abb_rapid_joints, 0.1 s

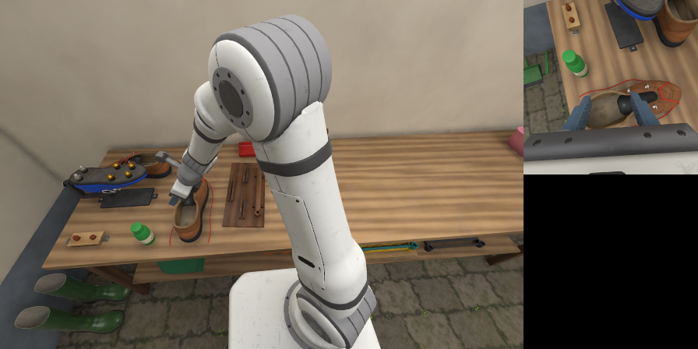R joints -39 22 123 73 21 75, 420 390 188, 13 54 -83, 97 -23 0, 60. Torso joints 484. Base. Head -5 50. Camera 0 144 761, 64 -6 -77, -9 -100 0
MoveAbsJ [-39.1,22.5,123.4,73.2,20.5,75.3], vmax, fine, tool0;
g_MoveTo 59.7;
Set_torso [484.1];
Set_base [0.0,0.0,0.0];
Set_head [-4.9,50.1];

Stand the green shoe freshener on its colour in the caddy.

MoveAbsJ [-45.6,24.5,120.1,70.1,20.7,79.1], vmax, fine, tool0;
Set_base [0.2,0.0,0.0];
